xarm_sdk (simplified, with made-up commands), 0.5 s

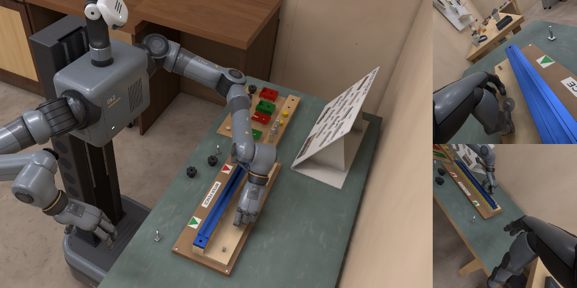R 339 -420 182, 0 0 -100, 91 42 0, 96, tips 17 -13 122, 29 106 123, 6 107 125, -18 107 121. L 612 -48 19, -3 1 -100, -26 96 2, 20, tips 18 -21 107, 26 -72 109, 6 -43 75, -13 -40 66. Camera 907 -858 1179, -32 64 -70, 86 50 6
right.set_servo_cartesian([338.8, -420.3, 182.1, -179.8, 0.2, 115.0])
right.set_gripper_position(850)
right.move_thumb(16.9, -12.8, 121.9)
right.move_index(29.1, 106.0, 123.5)
right.move_middle(5.6, 107.1, 124.6)
right.move_ring(-18.0, 106.9, 121.1)
left.set_servo_cartesian([611.8, -48.4, 18.6, 178.9, -1.7, -164.7])
left.set_gripper_position(175)
left.move_thumb(17.6, -21.3, 107.3)
left.move_index(26.3, -71.8, 108.6)
left.move_middle(5.6, -43.3, 74.6)
left.move_ring(-13.1, -40.4, 66.3)

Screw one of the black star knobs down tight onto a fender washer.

right.set_servo_cartesian([338.6, -420.1, 182.3, -179.8, 0.2, 115.1])
right.move_thumb(16.8, -12.7, 121.9)
right.move_index(29.1, 105.9, 123.5)
right.move_middle(5.6, 107.0, 124.6)
right.move_ring(-18.0, 106.8, 121.1)
left.set_servo_cartesian([612.2, -47.7, 49.1, 178.9, -1.7, -164.7])
left.set_gripper_position(177)
left.move_thumb(17.7, -21.5, 107.3)
left.move_index(25.9, -71.9, 108.5)
left.move_middle(5.6, -43.4, 73.9)
left.move_ring(-13.2, -40.6, 66.4)
